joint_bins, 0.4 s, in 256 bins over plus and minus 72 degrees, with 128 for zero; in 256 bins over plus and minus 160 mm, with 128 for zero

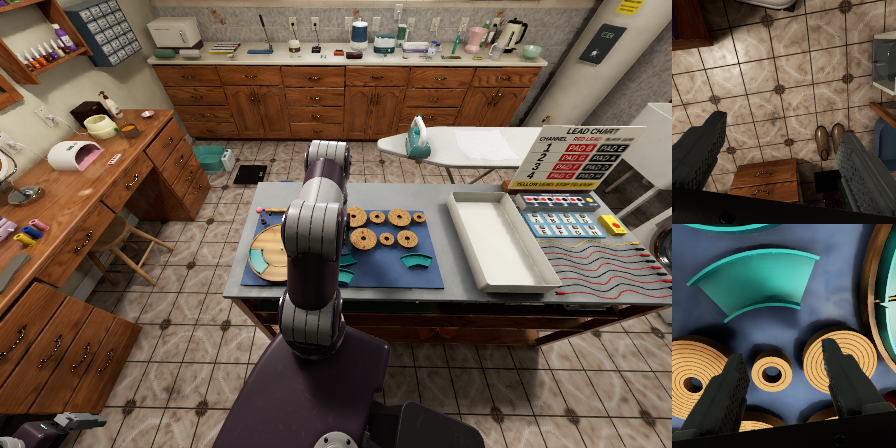R joints 76 35 40 81 -2 25 -4, 152 -568 85, -2 2 -100, 94 34 -1, 63. L joints -2 24 13 111 0 31 2, 418 173 220, 0 0 -100, 0 100 0, 94. Torso joints 803. Base. Head -69 52. Camera -32 -73 852, 22 -57 -79, -93 -36 0

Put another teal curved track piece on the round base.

158 131 126 124 132 130 155 172 128 128 128 128 128 128 128 255 128 128 128 128 128 128
